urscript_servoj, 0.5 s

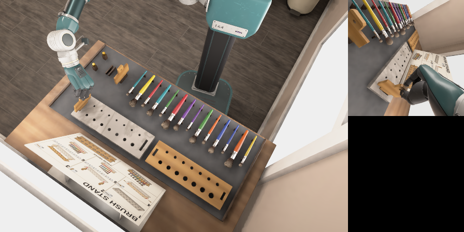R joints 65 90 -74 93 123 -50 -96, 499 -444 121, 44 -17 -88, 28 96 -4, 0, tips 15 35 124, 16 54 126, 6 44 66, -10 41 59, -21 41 53. Torso joints 656. Base. Camera 849 -14 1083, -37 -7 -92, -31 95 6
servoj([1.1339, 1.5769, -1.2834, 1.6225, 2.1404, -0.8690, -1.6717])
rq_move(255)
set_thumb([0.015, 0.035, 0.124])
set_index([0.016, 0.054, 0.126])
set_middle([0.006, 0.044, 0.066])
set_ring([-0.010, 0.041, 0.059])
set_little([-0.021, 0.041, 0.053])
set_torso([0.656])
set_base([0.000, 0.000, 0.0000])

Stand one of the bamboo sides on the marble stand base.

servoj([1.1366, 1.5005, -1.2778, 1.4305, 2.2885, -1.0294, -1.7465])
rq_move(254)
set_thumb([0.016, 0.042, 0.123])
set_index([0.017, 0.046, 0.124])
set_ring([-0.010, 0.041, 0.060])
set_little([-0.021, 0.041, 0.054])
set_base([0.000, 0.000, 0.0001])
